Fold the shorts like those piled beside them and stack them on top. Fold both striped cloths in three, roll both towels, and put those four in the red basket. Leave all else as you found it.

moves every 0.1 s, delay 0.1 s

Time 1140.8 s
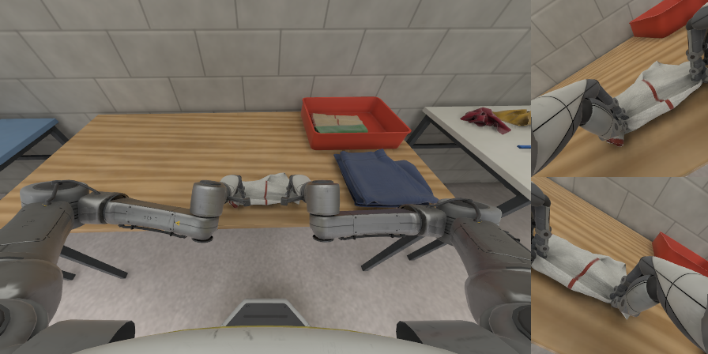C549 R522639344486598510497490599000t517543634i526553635m506554635r489551631e617600299 L476638343514599510498510401000t517457633i526446636m505445634r489448632e380590304 E500549

R500499499t504534483 Lt504468484
Rt504534483 Lt503473487i495517492m501506497r500498500
Rt504534483 L500499500501500500500t500491496i498501498m501495500r499488501
Rt504534483 L501498500t498510500i500486501m501484501r500484500
Rt504534483 L500498501t497517501i501483500m500486500r500483500
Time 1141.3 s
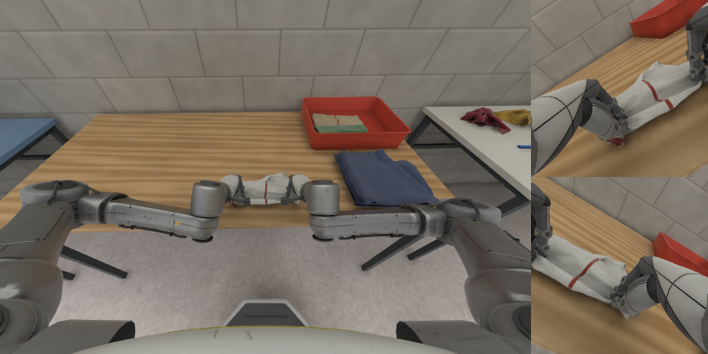C549 R522639344486598510497490599000t517543634i526553635m506554635r489551631e617600299 L476638343514598511498511401000t518456633i524443636m506442634r489442632e380590304 E500549

Rt504534483 L500497501501500500500t497520502i500481500m500485501r500491499
Rt504534483 L500497500t498510501i500490499m500493500r500492500
Rt504534483 L501497500502500500500i500497499
Rt504534483 L500497500t500499500i500501500
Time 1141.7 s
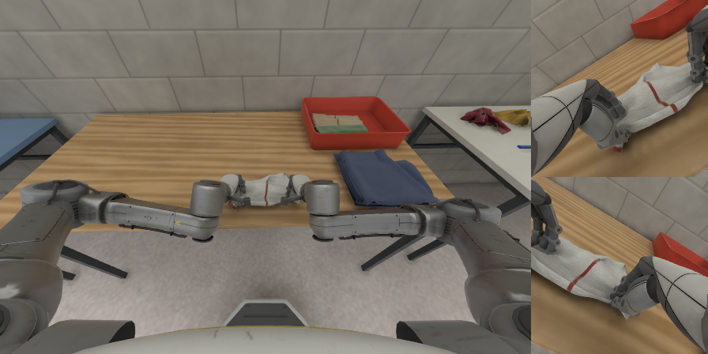C549 R522639344486598510497490599000t517543634i526553635m506554635r489551631e617600299 L476638344514598512498512401033t514474634i525424635m506425635r489427632e380590304 E500549

Rt504534483 L500497500
Rt504534483 L500497500501499499500
Rt504534483 L500496501500500500500
Rt504534483 L500494502497500500500
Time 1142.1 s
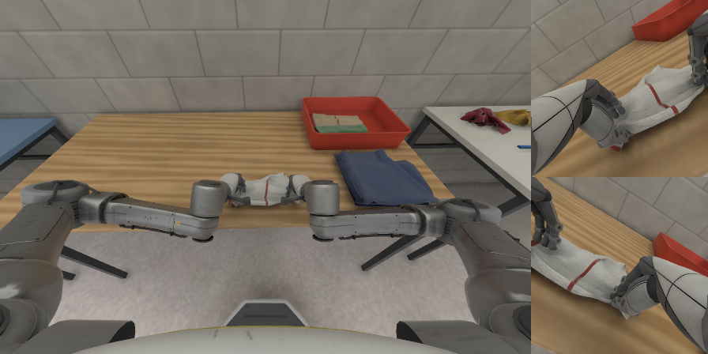C549 R522639344486598510497490599000t517543634i526553635m506554635r489551631e617600299 L476637344514598513499514401032t515473634i525425636m506425635r489425632e380590304 E500549

Rt504534483 L500492502495501500500
Rt504534483 L500493502494501500500
Rt504534483 L500493502495501500500e500485507
Rt504534483 L500492502495501500500
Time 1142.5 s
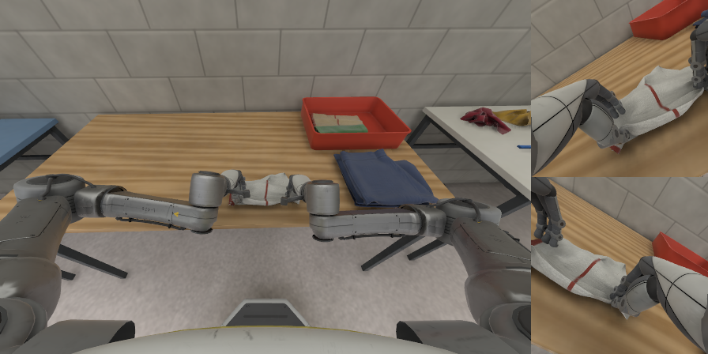C549 R522639344486598510497490599000t517543634i526553635m506554635r489551631e617600299 L476634345514599506498507400032t515473634i525426636m506425635r489425632e380587305 E500549

Rt504534483 L500494505496500500500
Rt504534483 L500496510498500500500
Rt504534483 L500498515
Rt504534483 L500499517
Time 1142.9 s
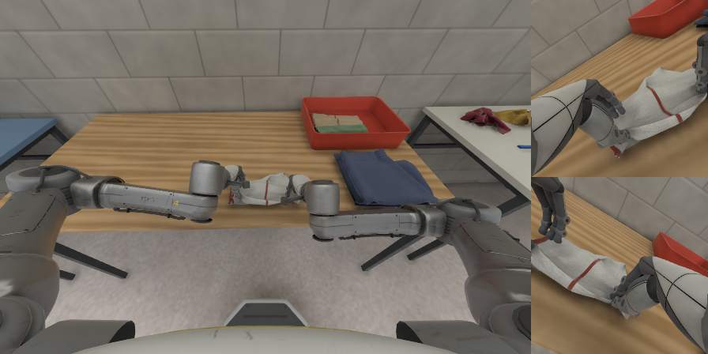C549 R522638344486598510497490599000t517543634i526553635m506554635r489551631e617600299 L476632348514599502497502400032t515473634i525426636m506425635r489425632e380582308 E500549

Rt504534483 L501499512
Rt504534483
Rt504534483
Rt504534483
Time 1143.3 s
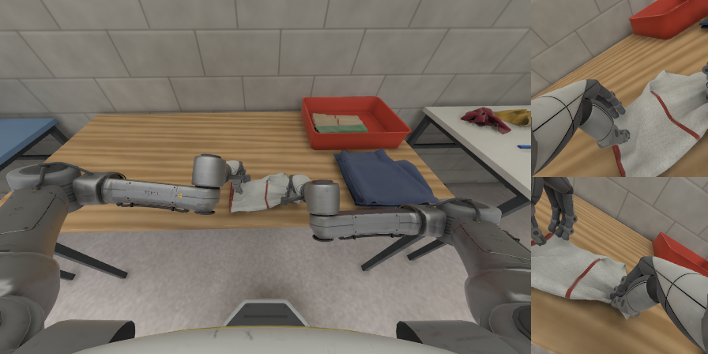C549 R522638344486598510497490599000t517543634i526553635m506554635r489551631e617600298 L476632353514599502497502400032t515473634i525426636m506425635r489425632e381581309 E500549

Rt504534483 L499500499
Rt504534483
Rt504534483
Rt504534483 L500500496
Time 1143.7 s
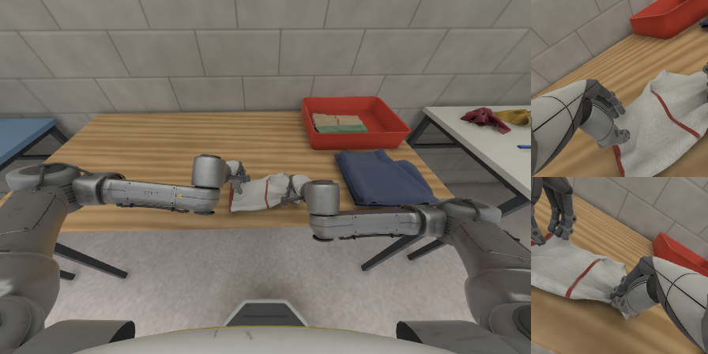C549 R522638344486598510497490599000t517543634i526553635m506554635r489551631e617600299 L476632353514599502497502400032t515473634i525426636m506425635r489425632e380581308 E500549

Rt504534483 L500502491
Rt504534483 L500503487
Rt504534483 L501503486501500500500
Rt504534483 L501503487
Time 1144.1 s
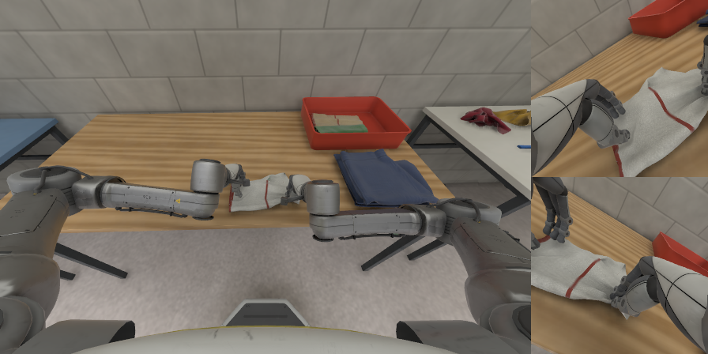C549 R522638344486598510497490599000t517543634i526553635m506554635r489551631e617600299 L476633349514599502497503400032t515473634i525426636m506425635r489425632e380582308 E500549

Rt504534483 L500503487
Rt504534483 L500505490e500503498
Rt504534483 L500507495e501502499
Rt504534483 L500508498
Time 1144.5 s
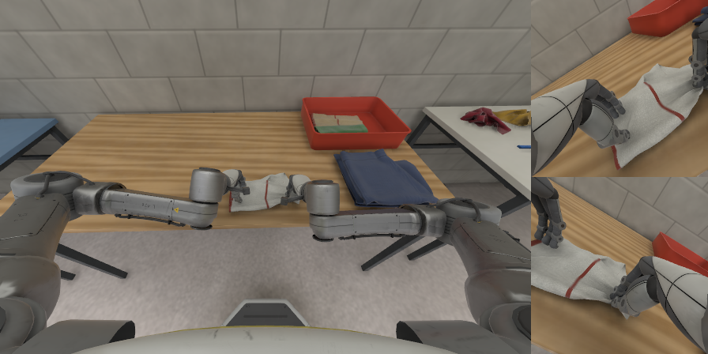C549 R522639344486598510497490599000t517543634i526553635m506554635r489551631e617600299 L476636345514599503497503400032t515473634i525426636m506425635r489425632e380585306 E500549

Rt504534483 L500508499
Rt504534483 L500507500
Rt504534483 L500505499
Rt504534483 L500504499
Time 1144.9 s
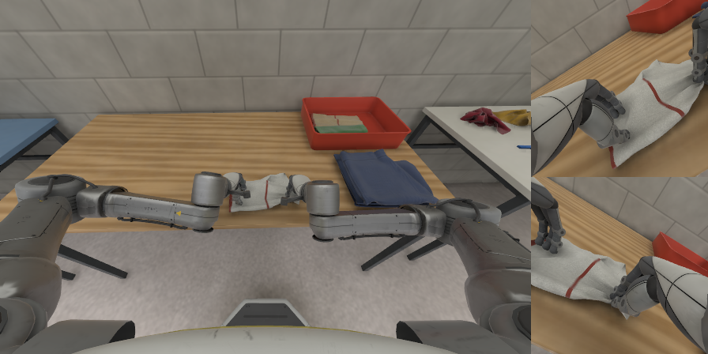C549 R522639344486598510497490599000t517543634i526553635m506554635r489551631e617600298 L476639345514599503497503400032t515473634i525426636m506425635r489425632e380587305 E500549

Rt504534483 L500503499
Rt504534483 L500502499
Rt504534483
Rt504534483
Rt504534483
Rt504534483 Li500501500r500501500
Rt504534483 Lt501496500i500505500m500503501r500505500
Rt504534483 L500500498t501495500i500506500m500504501r500506500
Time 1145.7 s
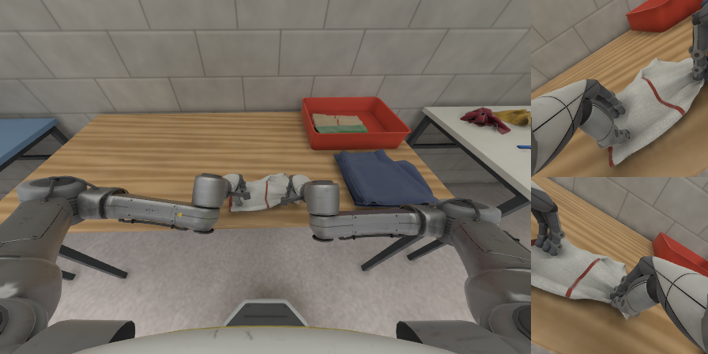C549 R522639344486598510497490599000t517543634i526553635m506554635r489551631e617600299 L476640345514599503497503400031t515473634i525426636m506425635r489425632e380588305 E500549

Rt504534483 L500501496i500506500m500505500r500506499
Rt504534483 L500501496501500500500t501496500i500506500m500506500r500506499
Rt504534483 L500501496t501496500i500506500m500506500r500506500
Rt504534483 L500501496i500506500m500505500
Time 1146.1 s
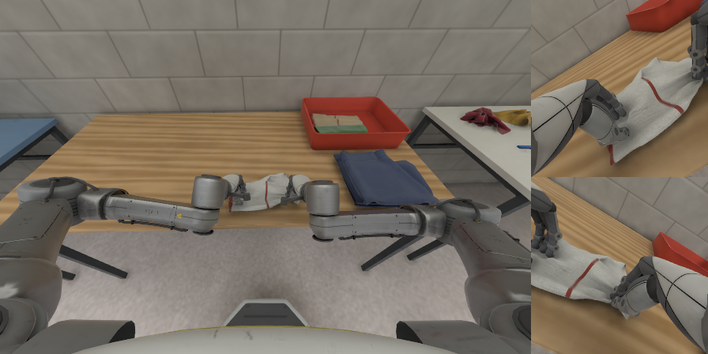C549 R522639344486598510497490599000t517543634i526553635m506554635r489551631e617600299 L476640344514599503497504400021t515468634i525433636m507430635r489432631e380588305 E500549

Rt504534483 L500501495t501496500i500506499m500506499r500505500
Rt504534483 L500501495t501496500i500507499m500506499r500506500
Rt504534483 L500501495t501496500i500506500m500505500
Rt504534483 L500501495t501496500i500505500m500505500r500505500
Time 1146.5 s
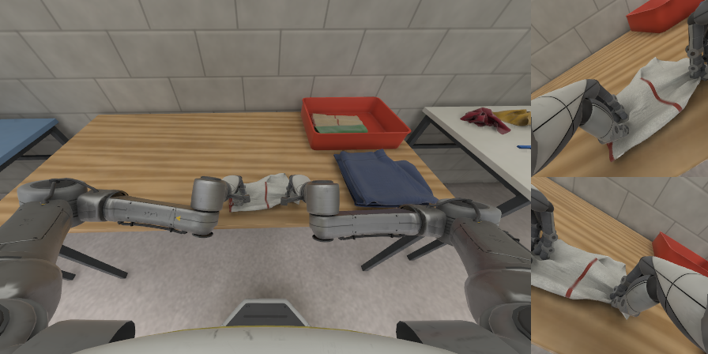C549 R522639344486598510497490599000t517543634i526553635m506554635r489551631e617600299 L476640343514599504497504400010t516464634i525440635m507437635r489439631e380589304 E500549

Rt504534483 L500501496t501496500i500505500m500505500r500506500
Rt504534483 L500501496t501496500i500506499m500505500r500506500
Rt504534483 L500501496t501495500m500505500r500505500
Rt504534483 L500501497500500500500t501494500m500505500
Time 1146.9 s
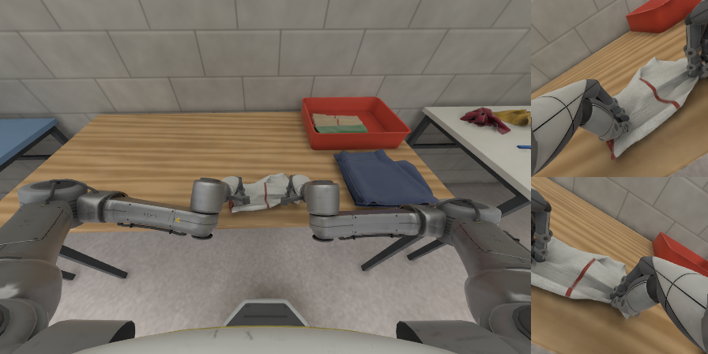C549 R522639344486598510497490599000t517543634i526553635m506554635r489551631e617600299 L476640342514599504497504400001t517461635i526445636m507442635r489446632e380589304 E500549

Rt504534483 Lt501493500m500506500
Rt504534483 Lt501490497i498506498m500503499
Rt504534483 Lt503476490i496513494m499507496
Rt504534483 Lt505464483i494520491m499511494
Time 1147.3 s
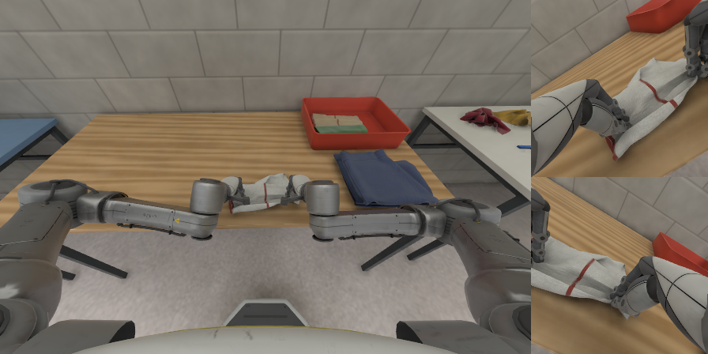C549 R522639344486598510497490599000t517543634i526553635m506554635r489551631e617600299 L476640342514599504497505400000t517459636i526446636m507445637r489448632e380590304 E500549

Rt504534483 Lt505461481i493521490m499512494
Rt504534483 Lt505462481
Rt504534483 Lt505462481
Rt504534483 Lt505462481
